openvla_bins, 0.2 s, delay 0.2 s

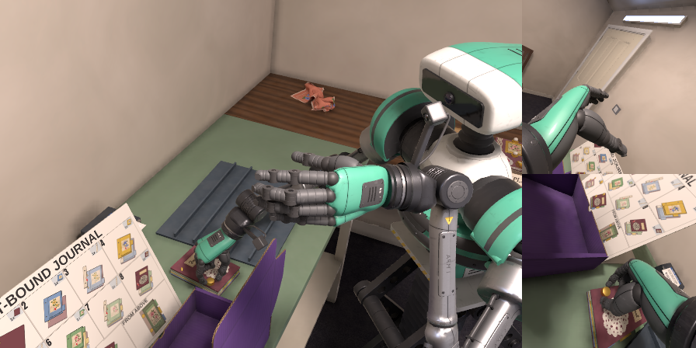R -123 261 1269, -6 82 57, -92 18 -35, 11, tips 14 29 124, 15 66 126, 7 45 63, -10 43 56, -22 42 51. L 29 -8 675, -90 -20 39, 44 -28 86, 96, tips 15 12 123, 21 -106 124, 4 -106 125, -13 -107 122, -28 -104 102. Base. Camera 979, 6 -83 -56

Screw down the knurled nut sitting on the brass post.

127 127 129 132 65 85 35 128 128 128 128 128 128 128 128 128 128 128 128 128 128 128 128 128 128 128 128 128 255 128 128 128 128 128 128 128 128 128 128 128 128 128 128 128 128 128 128
